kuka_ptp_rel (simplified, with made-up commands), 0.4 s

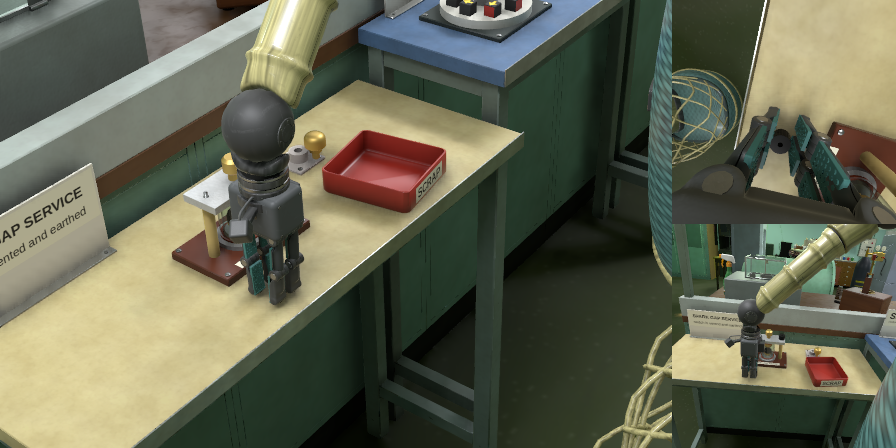R joints 113 -4 47 100 113 45 8, 624 188 23, 0 1 -100, 97 -23 0, 24. Torso joints 678. Base. Camera 11 1174 918, 38 -72 -58, -90 -43 -6

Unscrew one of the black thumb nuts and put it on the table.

PTP_REL {A1 -0.19, A2 -0.04, A3 -0.03, A4 -0.17, A5 0.02, A6 0.08, A7 -0.07}
GRIP(0.5)
